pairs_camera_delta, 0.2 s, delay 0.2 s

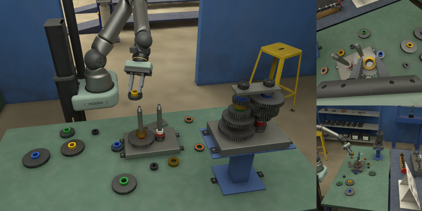R -97 -63 1114, -15 97 -18, -97 -11 21, 30. Base. Camera 797, -2 -84 -55

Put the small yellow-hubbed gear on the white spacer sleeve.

position x=+66 y=+10 z=-44 rotation rx=-0.2 ry=-11.4 rz=-7.3 grip=-29 | base forward=+0 left=+0 turn_left=+0.0
